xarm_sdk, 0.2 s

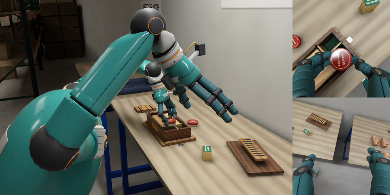R 351 -492 360, 57 1 -82, 22 -97 14, 126, tips 0 -75 146, 12 74 147, -12 74 147. L 480 69 97, 23 -21 -95, -70 -71 -1, 48, tips 0 32 145, 12 -32 147, -12 -33 146. Base. Camera 38 -1058 594, 27 91 -31, 95 -30 -4
right.set_servo_cartesian([351.3, -492.2, 359.8, 170.4, -33.9, 18.3])
right.set_gripper_position(850)
right.move_thumb(0.0, -74.9, 145.6)
right.move_index(11.5, 73.6, 146.7)
right.move_middle(-11.5, 73.6, 146.7)
left.set_servo_cartesian([480.0, 68.7, 97.0, -179.4, -18.0, -45.0])
left.set_gripper_position(322)
left.move_thumb(0.0, 32.4, 145.2)
left.move_index(11.5, -32.2, 146.5)
left.move_middle(-11.5, -32.7, 146.3)
base.move(0.0, 0.0, 0.0)

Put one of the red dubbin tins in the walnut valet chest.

right.set_servo_cartesian([351.2, -492.0, 359.9, 170.3, -33.9, 18.3])
left.set_servo_cartesian([478.2, 69.2, 86.1, -180.0, -18.4, -44.3])
left.set_gripper_position(222)
left.move_thumb(0.0, 13.4, 139.6)
left.move_index(11.5, -15.4, 142.7)
left.move_middle(-11.5, -15.9, 142.4)
base.move(0.0, -0.2, 0.0)
